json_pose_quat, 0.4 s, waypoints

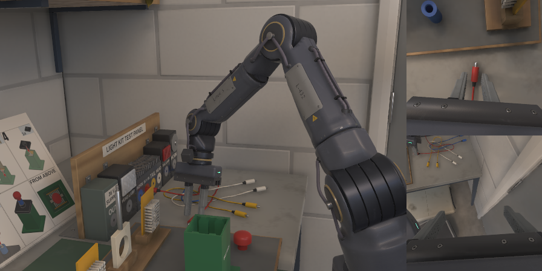R 431 -78 1165, 36 52 -78, 89 -43 13, 110. L 347 521 847, -27 11 -96, 38 92 -1, 26. Base. Camera -634 442 1318, 96 5 -27, 5 -100 -2
{"right": {"position": [0.431, -0.078, 1.165], "rotation": [0.124, -0.787, -0.518, -0.310], "gripper": 0.110}, "left": {"position": [0.347, 0.521, 0.847], "rotation": [0.146, -0.193, -0.970, -0.026], "gripper": 0.026}, "base": [0.000, 0.000, 0.000]}

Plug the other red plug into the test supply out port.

{"left": {"position": [0.345, 0.521, 0.836], "rotation": [0.145, -0.194, -0.970, -0.027]}}
